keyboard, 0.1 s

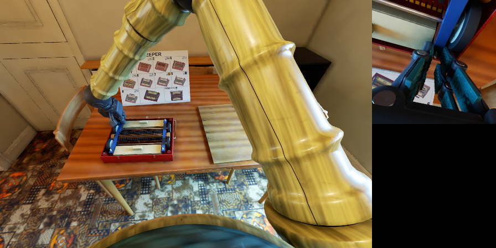R -324 522 571, -4 89 45, -100 -2 -5, 13. Base. Head -8 44. Camera 1372, 0 70 71, 100 0 0

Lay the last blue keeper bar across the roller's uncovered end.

> a1 z15
